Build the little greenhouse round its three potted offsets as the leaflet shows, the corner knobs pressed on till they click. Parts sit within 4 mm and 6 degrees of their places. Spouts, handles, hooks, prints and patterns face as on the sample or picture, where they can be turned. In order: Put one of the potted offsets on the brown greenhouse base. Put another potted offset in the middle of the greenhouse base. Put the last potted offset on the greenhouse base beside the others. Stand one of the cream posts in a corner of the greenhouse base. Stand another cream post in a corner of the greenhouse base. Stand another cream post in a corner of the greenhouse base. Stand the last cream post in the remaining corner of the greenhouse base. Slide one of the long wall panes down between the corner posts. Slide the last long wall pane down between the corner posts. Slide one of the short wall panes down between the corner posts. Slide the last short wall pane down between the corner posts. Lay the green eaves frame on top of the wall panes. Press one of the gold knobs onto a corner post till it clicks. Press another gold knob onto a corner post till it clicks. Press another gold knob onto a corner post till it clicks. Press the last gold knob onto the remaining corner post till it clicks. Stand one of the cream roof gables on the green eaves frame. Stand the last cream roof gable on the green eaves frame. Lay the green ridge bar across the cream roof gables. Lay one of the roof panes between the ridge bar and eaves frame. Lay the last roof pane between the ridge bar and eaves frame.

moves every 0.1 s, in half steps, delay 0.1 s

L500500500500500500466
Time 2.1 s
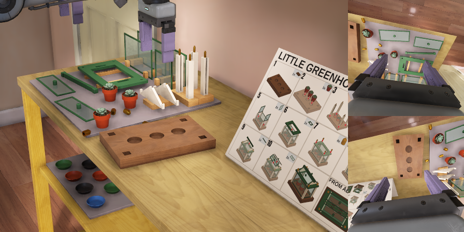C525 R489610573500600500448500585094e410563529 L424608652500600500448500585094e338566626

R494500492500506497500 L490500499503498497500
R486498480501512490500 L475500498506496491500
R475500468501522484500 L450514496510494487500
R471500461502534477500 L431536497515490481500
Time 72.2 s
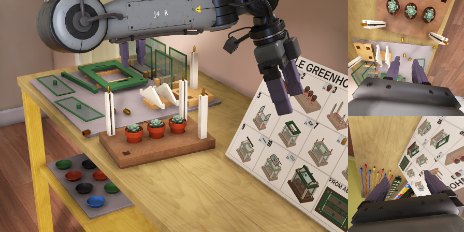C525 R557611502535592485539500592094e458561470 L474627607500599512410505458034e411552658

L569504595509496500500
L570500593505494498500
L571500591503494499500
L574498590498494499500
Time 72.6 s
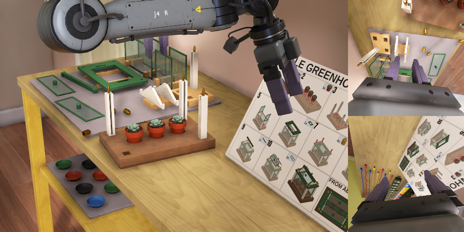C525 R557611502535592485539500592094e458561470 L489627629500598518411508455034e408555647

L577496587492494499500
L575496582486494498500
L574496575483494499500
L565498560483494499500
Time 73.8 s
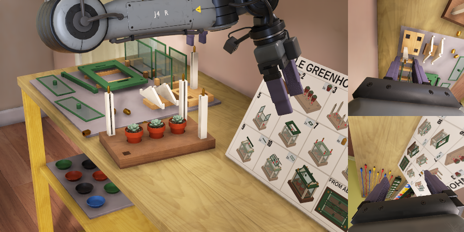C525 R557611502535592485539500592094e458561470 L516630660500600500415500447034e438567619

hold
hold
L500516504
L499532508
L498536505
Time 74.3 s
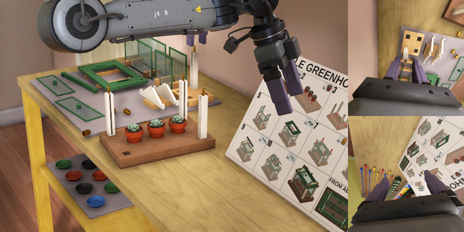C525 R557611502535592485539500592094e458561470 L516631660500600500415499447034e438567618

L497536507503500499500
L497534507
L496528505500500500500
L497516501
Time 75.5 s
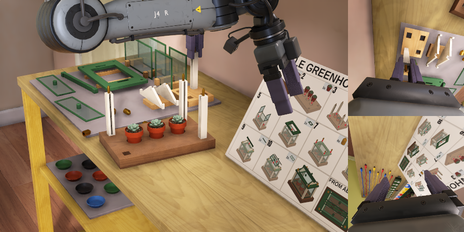C525 R557611502535592485539500592094e458561470 L515641662500600500415500447017e441567616

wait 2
L500480500
L500458500
L498450499
L497452492500502500500
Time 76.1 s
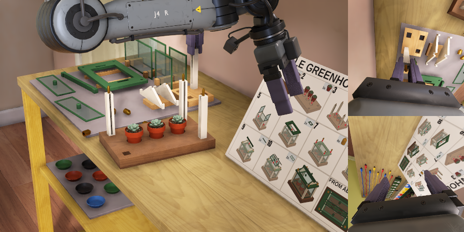C525 R557611502535592485539500592094e458561470 L515636662500600500415500448017e439567617

L488462468500506500500
L475472443501512498500
L462480417502518496500
L457482400500524496500
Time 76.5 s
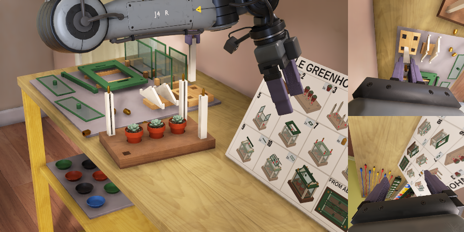C525 R557611502535592485539500592094e458561470 L512628655501600501412501452017e431566617

L455484390499530497500
L454484387499534497500
L452484387500538496500
L452486387498542495500
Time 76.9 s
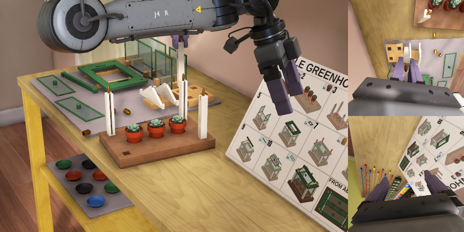C525 R557611502535592485539500592094e458561470 L502624631504600501404504472017e412562618

L454486387497548497500
L456486384499552497500e481482577
L455486386498554499500e510490586
L453488385497558501500e537500574
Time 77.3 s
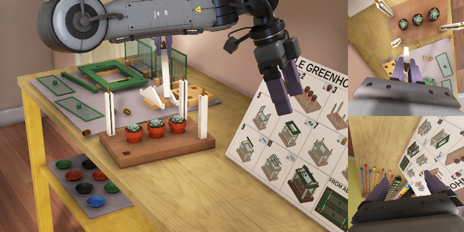C525 R557611502535592485539500592094e458561470 L491620605506600499401507508017e403557633

L455490381499560502500e561510556
L452492387501562503500
L453496389501564503500
L454504387503562503500
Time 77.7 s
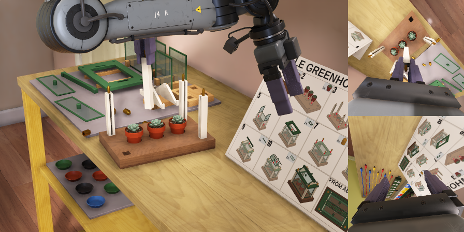C525 R557611502535592485539500592094e458561470 L480618580504600496414505551017e416558647

L463520402505554504500
L473534422504546502500
L482552448504538502500
L491564472504532502500
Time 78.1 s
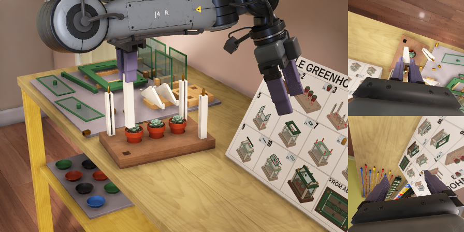C525 R557611502535592485539500592094e458561470 L471622558501600498443502582017e430564640

L498558486502522501500
L500542496500512500500
L502522501
hold
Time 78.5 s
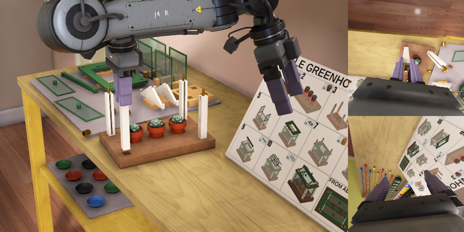C525 R557611502535592485539500592094e458561470 L469634554500600500458500591017e432565636

hold
hold
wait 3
L500502500
L500506500
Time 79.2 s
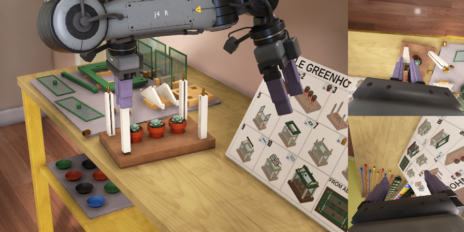C525 R557611502535592485539500592094e458561470 L469635554500600500458500591017e432565636

L503510499
L503512499
L500510500
hold
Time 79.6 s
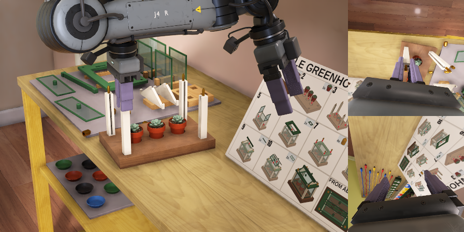C525 R557611502535592485539500592094e458561470 L470637554500600500458500591017e433565635

hold
L499510502503500499500
L499520502
L498524504
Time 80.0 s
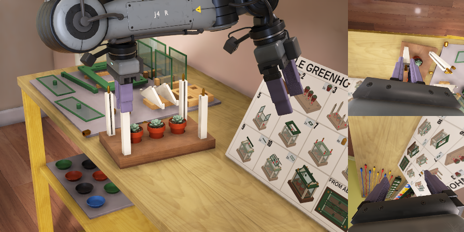C525 R557611502535592485539500592094e458561470 L470638554500600500458500591017e434565635

L498526505500500500500
L497528507
L498526505
L499510502
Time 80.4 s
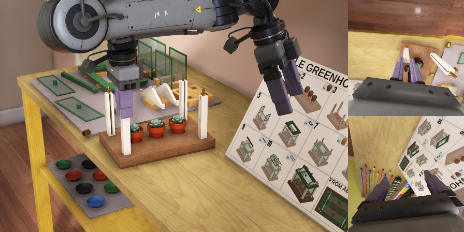C525 R557611502535592485539500592094e458561470 L469642554501600500458500591017e434565635

L500502500502500501510
L500500500502500501509
hold
hold
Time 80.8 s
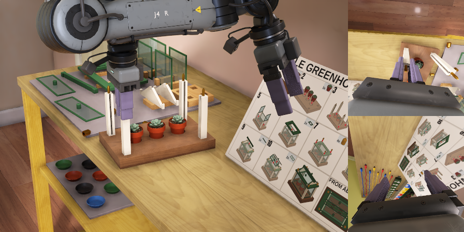C525 R557611502535592485539500592094e458562470 L470642554500600501459500591017e434565634

hold
hold
L500498500
L500488500
L500476500
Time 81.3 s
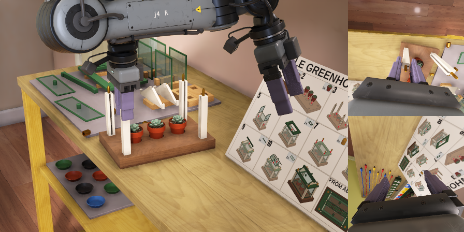C525 R557611502535592485539500592094e458561470 L470642554500600501459499591026e434565634

L500472500
L500476500
hold
L500496500
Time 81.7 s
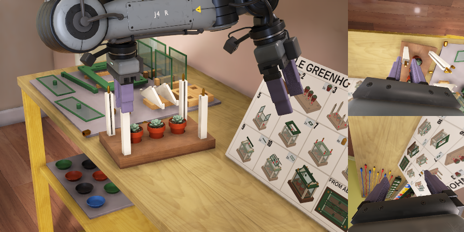C525 R557611502535592485539500592094e458561470 L470637554500600501459499591026e434565635

L500500500500500500484
L500500500
hold
hold
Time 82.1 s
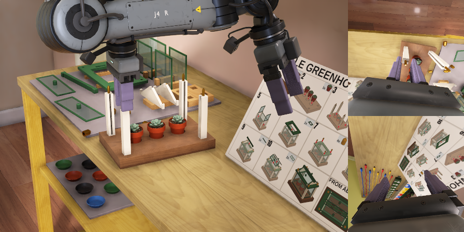C525 R557611502535592485539500592094e458561470 L470636554500600501459499591026e433565635

hold
hold
L500502500
L499508502
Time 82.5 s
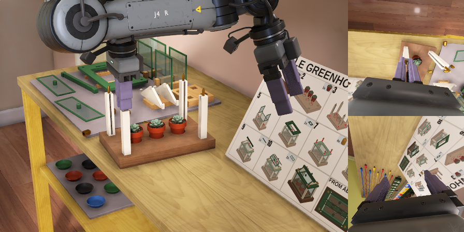C525 R557611502535592485539500592094e458561470 L470636554500600501459499591010e433565635

L498516504
L498518505
L497520507
L496528509
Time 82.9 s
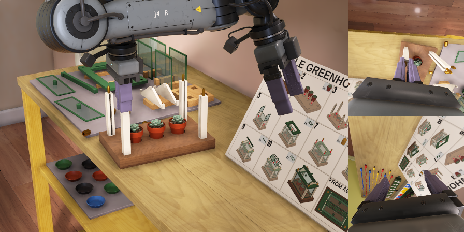C525 R557611502535592485539500592094e458561470 L469638554500600500459500591010e433565635

L495536511
L495536511502500501500
hold
L496526509
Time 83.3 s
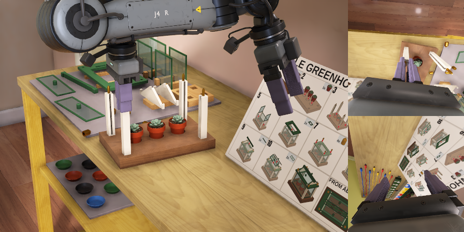C525 R557611502535592485539500592094e458561470 L469638554501600499459501591010e433565636

L498514505
L499502502
L501494498
L501492498
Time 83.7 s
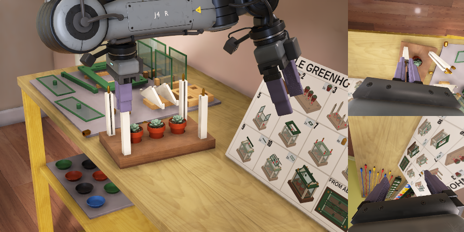C525 R557611502535592485539500592094e458562470 L469638554500600500458500591010e433565636

hold
hold
hold
L501478498
L501456503
